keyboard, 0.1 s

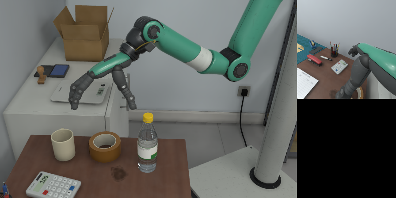R -125 533 793, -5 92 -39, -98 -13 -17, 119, tips 22 -30 142, 30 141 147, 6 143 148. Camera 785, 1 54 84, 100 -2 0

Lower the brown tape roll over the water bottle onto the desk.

> a3 f14 w17 k4 e2 thumb 0 3 2
